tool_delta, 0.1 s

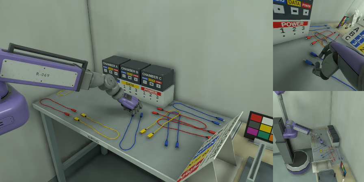R -33 618 970, 2 96 29, 98 4 -17, 3, tips 18 32 104, 18 64 105, 6 36 87, -9 31 78, -18 32 70. Base. Camera 1423, -1 46 89, 100 2 0

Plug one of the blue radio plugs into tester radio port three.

R501499505500500499501t500500500i500500500m500500500r500500499l501500500 B500500500
